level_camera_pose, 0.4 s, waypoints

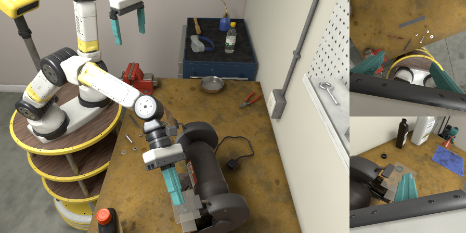R 5 630 348, 31 54 -78, -70 -43 -57, 0. L -171 446 927, 0 100 0, -63 0 -77, 110. Camera 930, 0 68 73, 100 1 0
R501658337531554422430457443000 L457612482500600500437500423110

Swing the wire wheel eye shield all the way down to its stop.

R502665337531554422430457443000
